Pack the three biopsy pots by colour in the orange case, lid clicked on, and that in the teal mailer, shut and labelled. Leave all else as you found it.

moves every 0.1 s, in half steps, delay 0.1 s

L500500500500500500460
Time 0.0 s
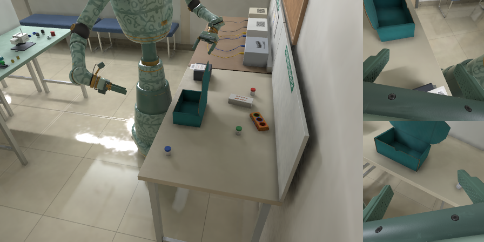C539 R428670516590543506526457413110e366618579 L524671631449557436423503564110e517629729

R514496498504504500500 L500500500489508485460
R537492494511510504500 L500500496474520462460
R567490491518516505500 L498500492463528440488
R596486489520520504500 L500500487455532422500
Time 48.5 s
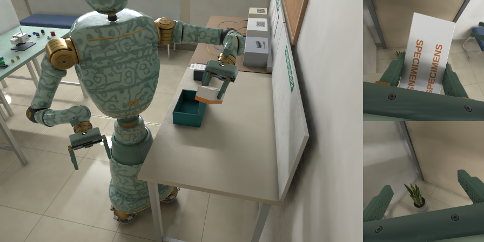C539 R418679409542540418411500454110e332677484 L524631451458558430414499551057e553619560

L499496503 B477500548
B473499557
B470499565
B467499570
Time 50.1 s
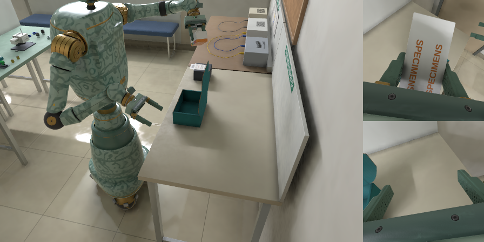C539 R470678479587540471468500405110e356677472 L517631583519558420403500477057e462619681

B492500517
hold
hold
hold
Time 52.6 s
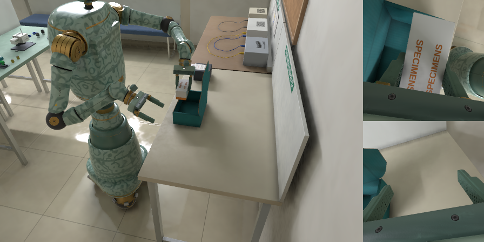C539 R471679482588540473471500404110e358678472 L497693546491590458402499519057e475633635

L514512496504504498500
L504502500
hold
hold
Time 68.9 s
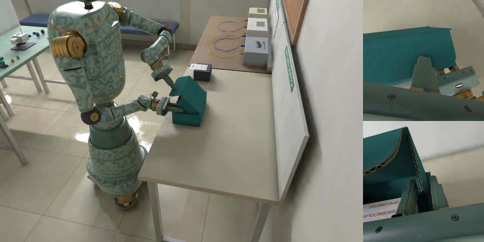C539 R498702522598502478478500402022e388686490 L486683544561562451438500422000e470645641

R465492505500502500500
R452490505502500499500 L500502500
R450488501503498501500
R458488486508490503500
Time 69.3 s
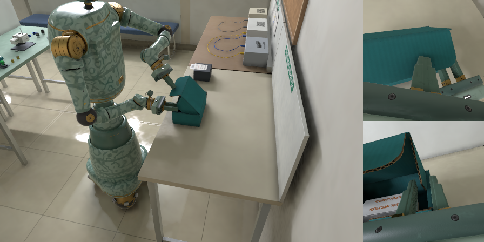C539 R489700523598503479479501402022e381686488 L486684544562562451438500422000e470645641

R475488465514476507500 L500500500
R492490453522464510507
R506490451528454513500
R523494459528450518530 L498504501
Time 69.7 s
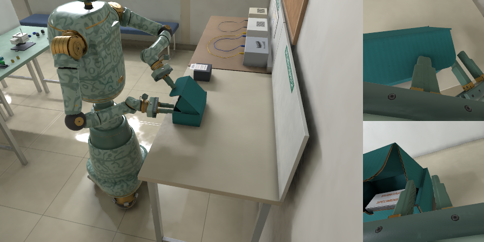C539 R486698514599511503502515401029e377676467 L486684544562562451438500422000e470645641

R535494466526450523500 L496506500
R548494476524452529530 L496508500500498500500
R558492482521454532500 L494508501
R563492489519458536505 L494510501
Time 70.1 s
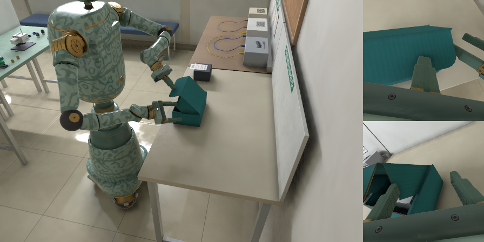C539 R496696509588525540530536412088e389660452 L485685544562562452439500421000e470646641

R564490495512462536500 L494510501
R564490499506468537500 L495508503
R567488511503468540500e625408522 L495508503497500499500
R571488525499466545500 L495510503
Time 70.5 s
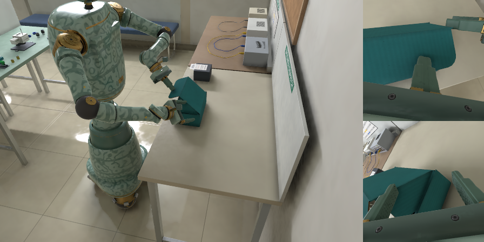C539 R510694509565542563539552424092e413640451 L484687544562561451439500421000e469647641

R568488543492466545500 L495510503
R562488558487468543500 L496508502
R546496571483472539500 L496504502
R529504577484478532500
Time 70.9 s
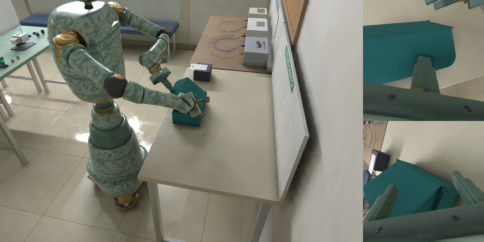C539 R522693521533562571539560430092e439629472 L483689544562561451439499421000e468649641

R510516566489484523500 L498500501
R498522547492490512500
R489530529
R486534517498500501500
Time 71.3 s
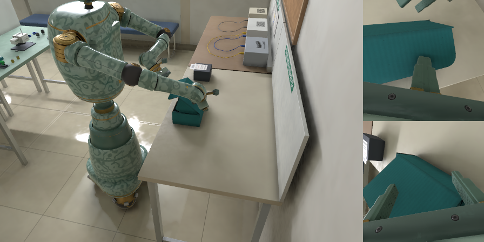C539 R523697532519569569538560430092e446631488 L483689544562561451439499421000e468649641

R485532511
R487526510
R492516506
hold
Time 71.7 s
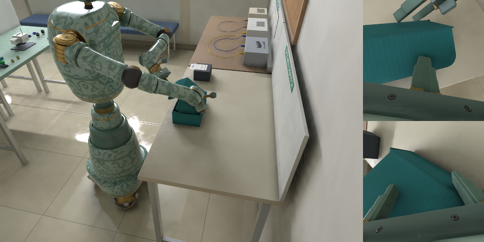C539 R521703534520570569538560429092e445634487 L483689544562561451439499421000e468649641

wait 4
L497500499
hold
hold
hold
R496496500 L502510499498500496500
R492494497 L505520497497502495500
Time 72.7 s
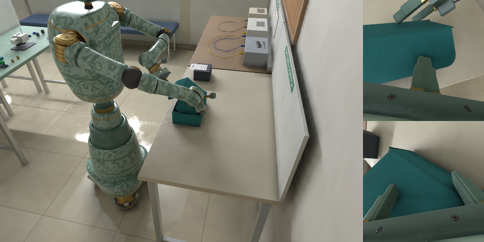C539 R521703534520570569538560429092e445634487 L483689544563561451439499421000e468649641

L514528496495502494500
L520532495494500492500
L524530495494500492500
L526524495494500492500
